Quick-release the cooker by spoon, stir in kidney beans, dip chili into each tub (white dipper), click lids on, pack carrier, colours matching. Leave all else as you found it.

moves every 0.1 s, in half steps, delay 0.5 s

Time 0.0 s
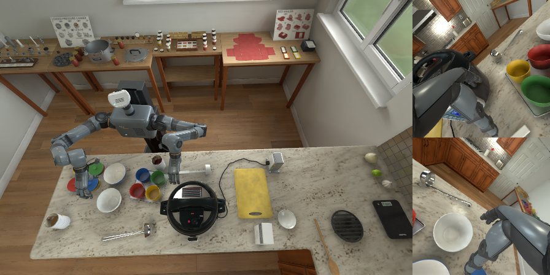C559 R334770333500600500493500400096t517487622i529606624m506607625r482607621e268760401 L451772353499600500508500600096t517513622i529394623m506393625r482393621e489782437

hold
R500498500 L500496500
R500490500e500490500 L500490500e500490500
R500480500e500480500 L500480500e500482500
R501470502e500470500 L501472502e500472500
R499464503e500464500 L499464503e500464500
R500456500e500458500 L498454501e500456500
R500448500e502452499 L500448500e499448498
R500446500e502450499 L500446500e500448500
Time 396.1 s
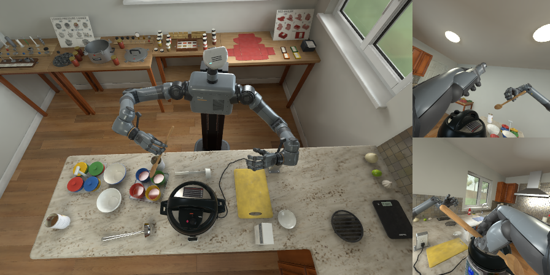C559 R446706367569572500546455424006t517535623i524557625m506559624r486558620e383720461 L554707350406526524535566566000t567405580i527419605m506415611r484421606e619755428

R394496542513522523500 L604504499496468489500e517488545
R393498540517522523500 L590504500496472491500e511492534
R393502539520522525500t502517494m500494497 L551502500
R392504537522522524500 L515500499499496498500
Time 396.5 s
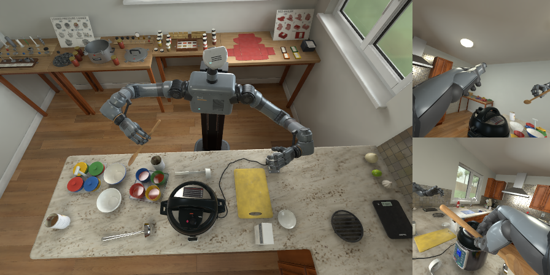C559 R425704378558580488540459418006t517535623i524557625m506559624r486558620e382723477 L576708350406534499523566572000t567405580i527419605m506415611r484421606e626753441

R391504535522524524500
R405502532519520521500e501464513 Le501500502
R446500521511512513500
R482500509
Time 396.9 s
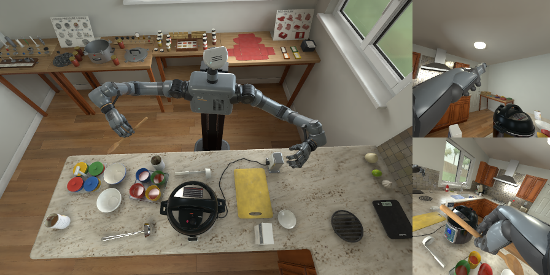C559 R402703387542590488532474409006t517535623i524557625m506559624r486558620e383724483 L597709349411540478512567574000t567405580i527419605m506415611r484421606e629751451

hold
hold
R497502499
hold
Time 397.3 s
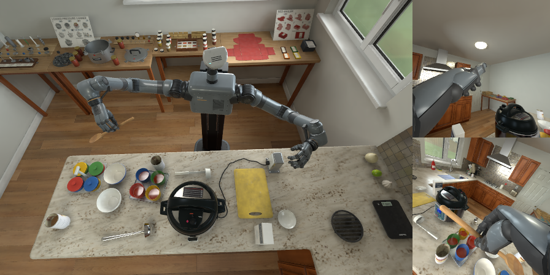C559 R382704394526596496520490403006t517535623i524557625m506558624r486558620e383718485 L597709348411541478512567574000t567405580i527419605m506415611r484421606e629751451

R496502500 L498500501
hold
hold
R500500500
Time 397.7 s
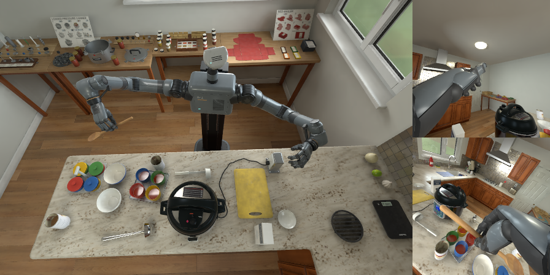C559 R381704394525597496520491402006t517535623i524557625m506558624r486558620e383717485 L597709349411540478512567574000t567405580i527419605m506415611r484421606e629751451

B500500502
B499500507
L500500500 B498500516
B497500525
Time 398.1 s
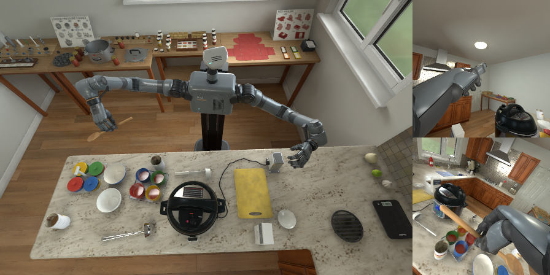C559 R380704394525597496520491402006t517535623i524557625m506558624r486558620e383717485 L597709349411541478512567574000t567405580i527419605m506415611r484421606e629751451

B497500532
R504498499 L505500502 B496500538
B495500545
B494500551
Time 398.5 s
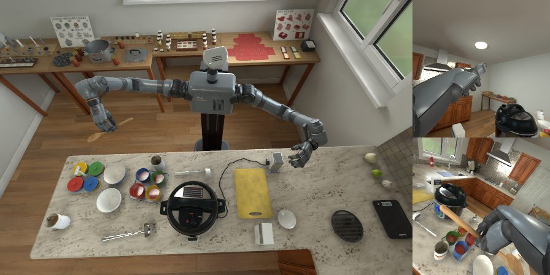C559 R381704393525597497521491403006t517535623i524557625m506558624r486558620e383717484 L599709350412541477511566574000t567405580i527419605m506415611r484421606e630751452

B493500557
R503498501 B493500562
L501500504 B492500567
R502500499 B492499572
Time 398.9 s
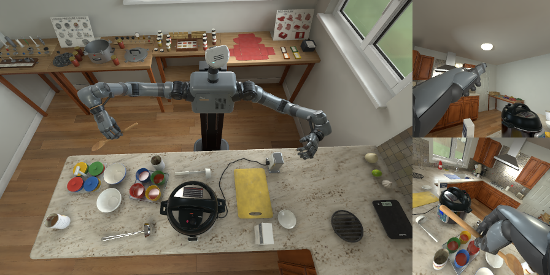C559 R392704381525597499531491405006t517535623i524557625m506558624r486558620e384717474 L612709361414541468504567575000t567405580i527419605m506415611r484421606e632751464

B492499576
B491499578
B491499580
B491499582
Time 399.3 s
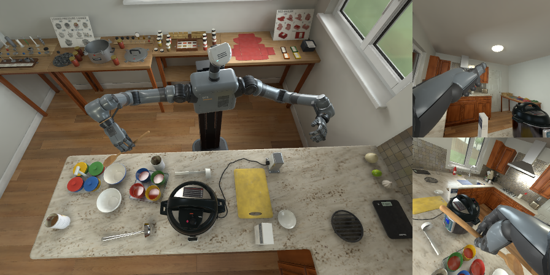C559 R412704365525597504547491412006t517535623i524557625m506558624r486558620e387716456 L633709384421540454491567574000t567405580i527419605m506415611r484421606e634751487

B491499584
L501500502 B490499584
B490499583
B491499582
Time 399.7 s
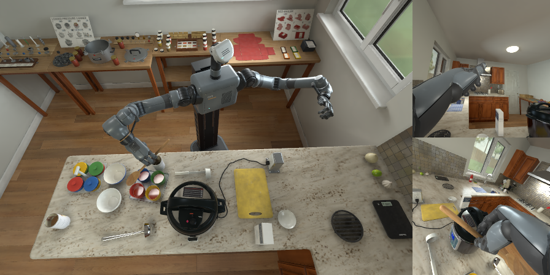C559 R443704349524597509566491425006t517535623i524557625m506558624r486558620e397716432 L653709418434540437474566570000t567405580i527419605m506415611r484421606e630751519

B491499580
B492499578
B492499574
B492499571
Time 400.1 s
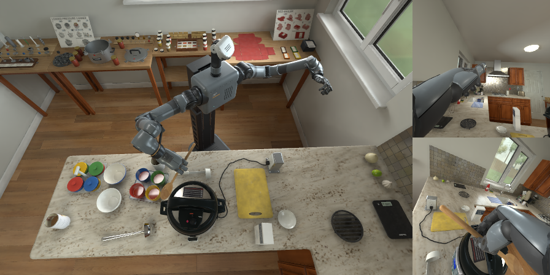C559 R479704340520597515582491444006t517535623i524557625m506558624r486558620e414716409 L665709460452540422457566561000t567405580i527419605m506415611r484421606e618751552

L499500498 B492499566
B493499561
L499498498 B494499555
B495499549
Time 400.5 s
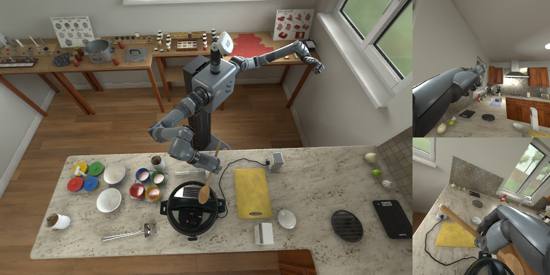C559 R514704341516597519593491465006t517535623i524557625m506558624r486558620e435716392 L667709502472540413444567549000t567405580i527419605m506415611r484421606e599751579

R499500498t502516495i499489496r500499500 B496499542
B497499536
R497500499 L499500498 B497499529
L499500498 B498499522
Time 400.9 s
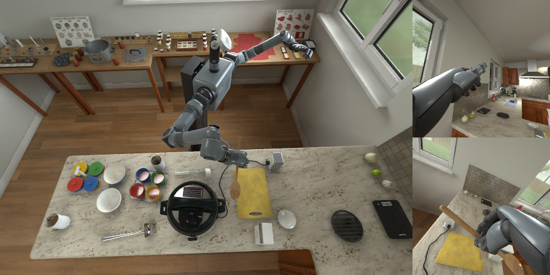C559 R542704347512597522598491484006t517535623i524557625m506558624r486558620e455716382 L660709535489540409435567537000t567405580i527419605m506415611r484421606e578751598

L499500498 B499499514
R497500499
B503499503
L501500497 B511499504
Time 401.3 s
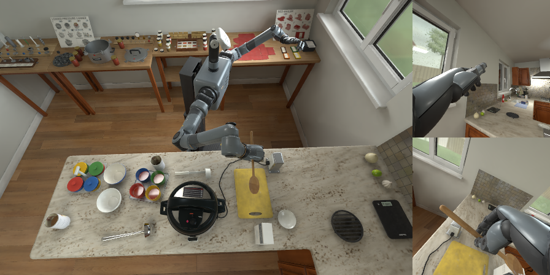C559 R559704354509597523600491496007t517535623i524557625m506558624r486557620e470716378 L654709554500540409431567529000t567405580i527419605m506415611r484421606e563751608

B520499509
B529500516
B537500524
B544501528
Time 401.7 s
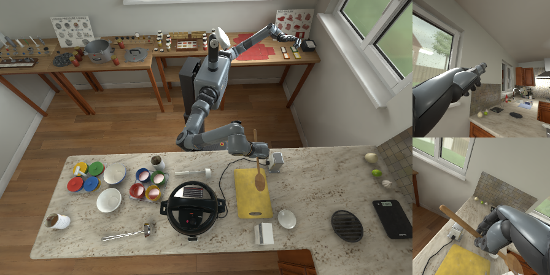C559 R563704356509597524600491500007t517535623i524557625m506558624r486557620e475717377 L651709559504540409430567527000t567405580i527419605m506415611r484421606e558751611

R509500501 L505502502 B550502530
B556502532
B561503532
B565503532
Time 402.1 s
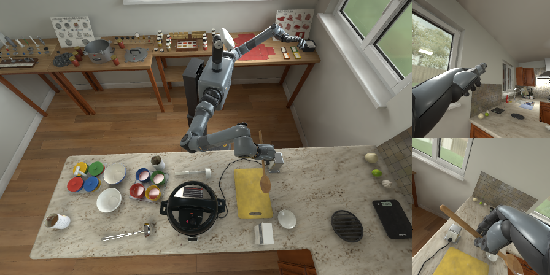C559 R572704353509597524600491500007t517535623i524557625m506558624r487557620e482717374 L659708557504540409430567526000t567405580i527419605m506415611r484421606e565751609

Rt503516494r500498499 B569504532
B571504530
B571504529
B571504528
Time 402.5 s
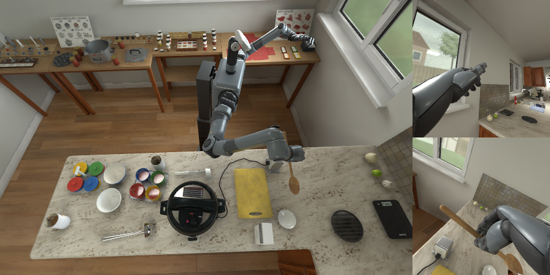C559 R604704352507597524599491507007t517535623i524557625m506558624r487557620e511716367 L677709561510540409429567522000t567405580i527419605m506415611r484421606e578751606

B570504526
B568503524
B564503521
B559503519
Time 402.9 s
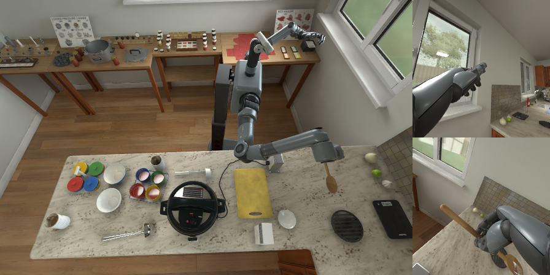C559 R647704353505597525598491516006t517535623i524557625m506558624r487556620e551716360 L700709568519541411427566515000t567405580i527419605m506415611r484421606e597751604

R496498500 B554502518
R491498499 L496498500 B548502514
B541502512
L496498500 B533502511
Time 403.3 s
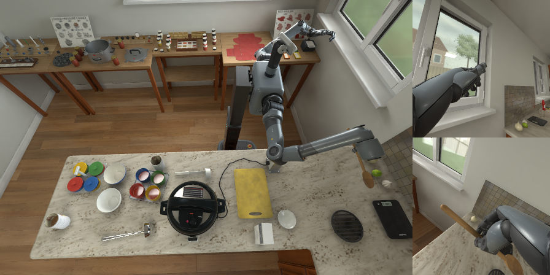C559 R688704358502597525597491524006t517535623i524557625m506558624r487556620e592716356 L723709577526541412426566509000t567405580i527419605m506415611r484421606e616751604

B525501507
B517501502
B508501500
hold
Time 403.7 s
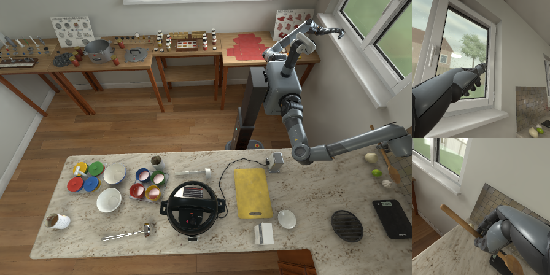C559 R718704363501597525595491530006t517535623i524557625m506558624r487556620e623717356 L740709584531541414425566504000t567405580i527419605m506415611r484421606e633751605

hold
hold
hold
R505500502
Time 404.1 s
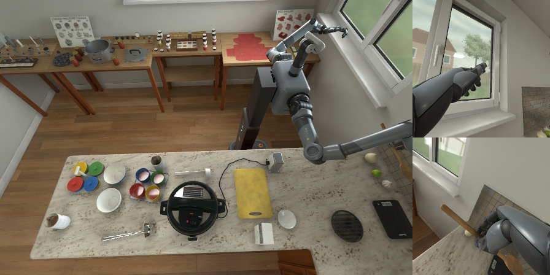C559 R731704366500597525594492532006t517535623i524557625m506558624r487556620e639717356 L748709587533541415425566503000t567405580i527419605m506415611r484421606e641751605

hold
hold
hold
hold
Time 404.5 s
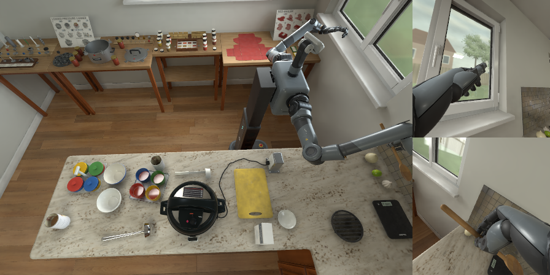C559 R729704365501597525594491532006t517535623i524557625m506558624r487556620e639717356 L747709586533540415426567503000t567405580i527419605m506415611r484421606e642751605

R480530471496504500500 B500500500
R465560441491508499500
R455574425491510499500
R452572424491510499500
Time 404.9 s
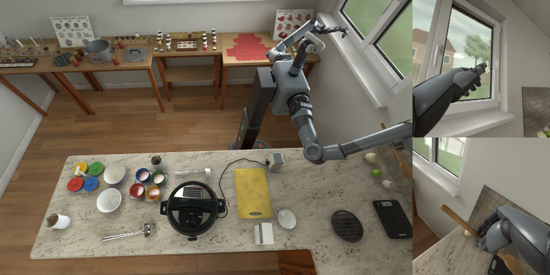C559 R730704366500597525594491532006t517535623i524557625m506558624r487556620e639717356 L747709587533540415425567503000t567405580i527419605m506415611r484421606e642751605

R453572428489510500500
R456570429489510500500e458540514
R457570431489510500500
R455572432490512502500
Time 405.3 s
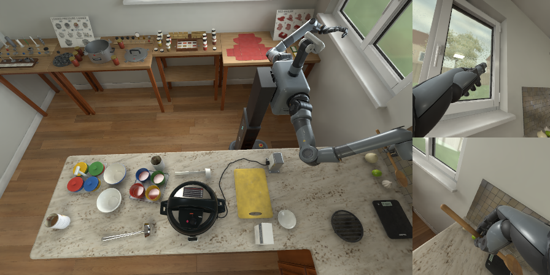C559 R725712358502598522595492529006t517535623i524557625m506558624r487556619e636723357 L747709587533540415425566503000t567405580i527419605m506415611r484421606e641751605

R454572430489510500500
R455570427489510500500
R455572427489510500500
R456572429487510501500t501516495m500493497r500501500
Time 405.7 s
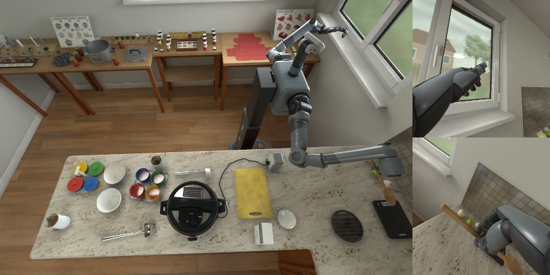C559 R716728341505599515597492522006t517535623i524557625m506558624r487556619e628734359 L747709586533541415425567503000t567405580i527419605m506415611r484421606e642751605

R457572431487510501500
R455570432489510500500
R454570430489510500500
R456572429489510500500
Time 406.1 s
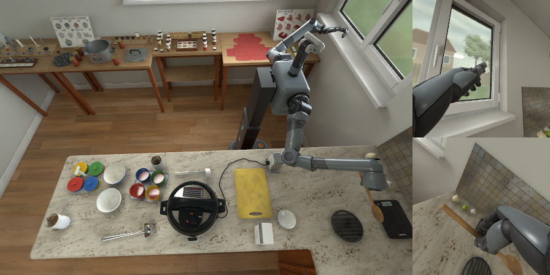C559 R706743325506600507599493515006t517535623i524557625m506558624r487556619e621742363 L747709586533540415425567503000t567405580i527419605m506415611r484421606e642751605

R457574431489510500500e492508507
R457572431489510500500
R457570431489512500500
R457572431489512500500
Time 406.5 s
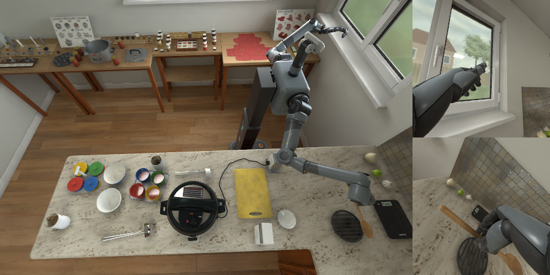C559 R697758310507600499599493508006t516534623i524557625m506558624r486557620e617747366 L747709587533540415425567503000t567405580i527419605m506415611r484421606e642751605

R457572431489510500500
R457572431489510500500
R460570434489510500500
R464570439491508499500
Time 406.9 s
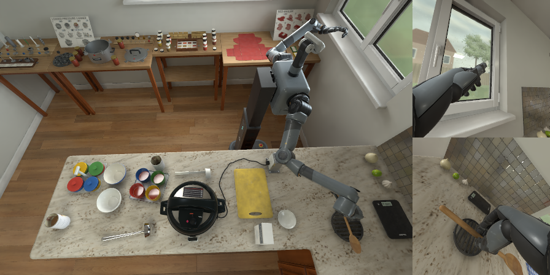C559 R688774294507599491600493501006t516534623i524557625m506558624r486557620e615749368 L747709587533540415425567503000t567405580i527419605m506415611r484421606e642751605

R475566456494506500500
R487566477494504500500
R496562491
R500558500t503516494r500501501
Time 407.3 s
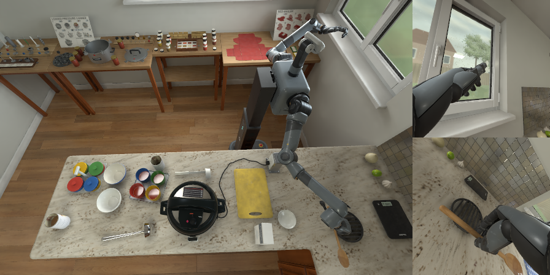C559 R678790278507598484599492493006t516534623i524557625m506558624r486557620e619751367 L747709587533540415425567503000t567405580i527419605m506415611r484421606e642751605

R503534501500500500500
hold
hold
R500498500t503516495i499490497r500499500
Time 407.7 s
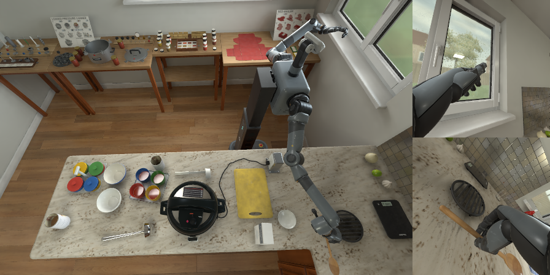C559 R673804269507598479599491490006t516534623i524557625m506558624r486557620e627750365 L747709586533541415425567503000t567405580i527419605m506415611r484421606e642751605

hold
hold
hold
Ri499490496r500499500
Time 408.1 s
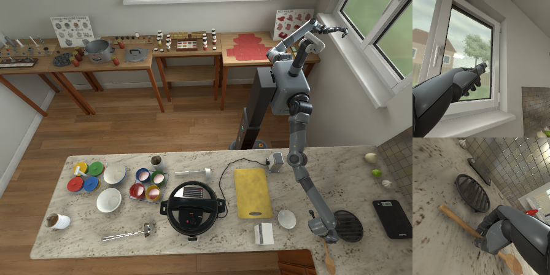C559 R674810269507598479599491489006t517534623i524557625m506558624r486558621e631750364 L747709586533541415425567503000t567405580i527419605m506415611r484421606e641751605

hold
R499496503
hold
Rr500498499
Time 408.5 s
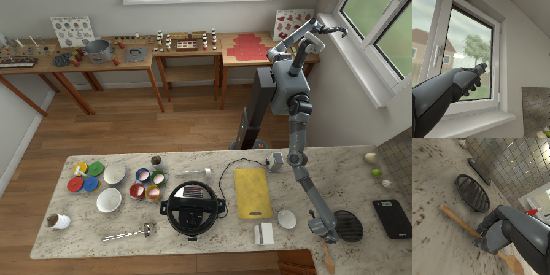C559 R674810269507597479599491489006t517534623i524557625m506558624r486557621e632750364 L747709587533540415425567503000t567405580i527419605m506415611r484421606e641751605

hold
hold
R500502500
R500504500t502517494r500500501
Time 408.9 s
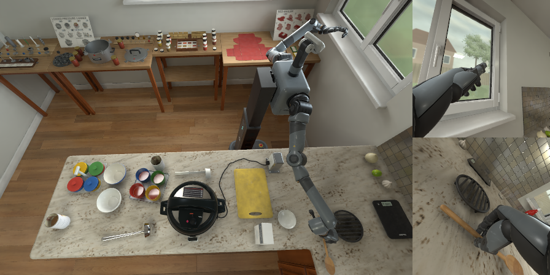C559 R674810269507597479599491490006t517534623i524557625m506558624r487557621e631750365 L747709586533541415425567503000t567405580i527419605m506415611r484421606e642751605

R500506500
R500506500
R500506500r500498499
R500506500
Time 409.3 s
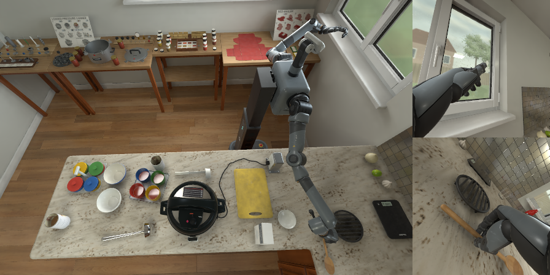C559 R673810269507597479599491490006t517534623i524557625m506557624r487556620e631751365 L747709586533541415425567503000t567405580i527419605m506415611r484421606e642751605

R500506500
R500506500
R500506500
R500506500
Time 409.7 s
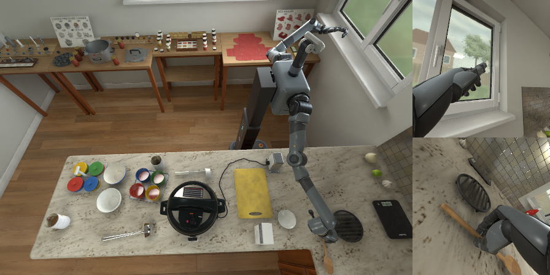C559 R673811269507597479599491489006t517534623i524557625m506558624r487556621e632751365 L747709587533540415425567503000t567405580i527419605m506415611r484421606e642751605

R500500500
hold
hold
hold
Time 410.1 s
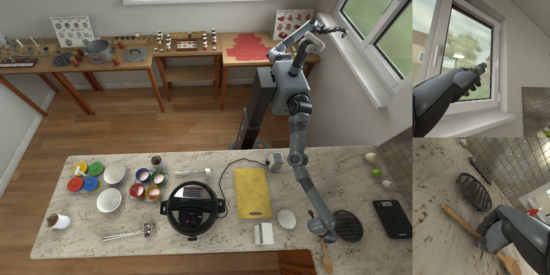C559 R673813269507597479599491489006t517534623i524557625m506557624r487555620e633750364 L747709587533540415425567503000t567405580i527419605m506415611r484421606e642751605

Rt501516495
hold
Rt501511497i500493498m500496498r500500501
R500500500t501503499i500499499m500499499r500500501
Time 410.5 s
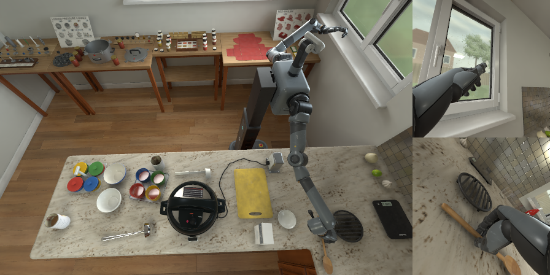C559 R673813269507597479599491489006t517534623i524557625m506558624r487555620e633750364 L747709587533540415425567503000t567405580i527419605m506415611r484421606e642751605

Rt501500500i500501500m500501500r500501500
Rt500499500i500501500m500501500r500502499
Rt500498500i500502500m500502500r500503499
Rt500497500i500502500m500502500r500503500
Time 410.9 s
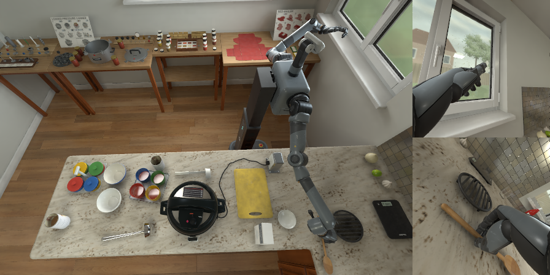C559 R673813269507597479599491489006t517534623i524557625m506558624r487555620e633750364 L747709587533540415425567503000t567405580i527419605m506415611r484421606e641751605

Rt500493500i501509500m500507500r499509501
Rt500487500i501511500m500510501r499510501
Rt500487499i501509499m500508500r499510500
Rt500489499r499506500
